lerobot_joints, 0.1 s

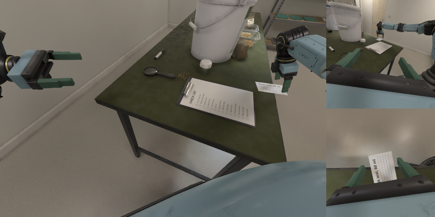R joints 56 70 -49 55 -126 97 104, 361 -729 35, -23 -32 -92, -82 57 1, 90. L joints 51 24 -23 76 -61 87 -68, 506 96 212, -16 -98 -10, -98 17 -10, 110. Torso joints 149. Camera 94 -28 418, 62 -24 -75, -36 -93 0
{"right_j1.pos": 55.6, "right_j2.pos": 70.3, "right_j3.pos": -48.6, "right_j4.pos": 54.6, "right_j5.pos": -126.2, "right_j6.pos": 96.7, "right_j7.pos": 103.6, "right_grip.pos": 82, "left_j1.pos": 50.9, "left_j2.pos": 23.8, "left_j3.pos": -22.9, "left_j4.pos": 75.7, "left_j5.pos": -61.2, "left_j6.pos": 86.8, "left_j7.pos": -68.1, "left_grip.pos": 100, "t1.pos": 148.7}

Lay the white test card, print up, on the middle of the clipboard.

{"right_j1.pos": 55.6, "right_j2.pos": 70.3, "right_j3.pos": -50.2, "right_j4.pos": 54.2, "right_j5.pos": -129.3, "right_j6.pos": 96.1, "right_j7.pos": 103.1, "right_grip.pos": 82, "left_j1.pos": 50.8, "left_j2.pos": 23.8, "left_j3.pos": -22.9, "left_j4.pos": 75.7, "left_j5.pos": -61.2, "left_j6.pos": 86.8, "left_j7.pos": -68.1, "left_grip.pos": 100, "t1.pos": 148.7}
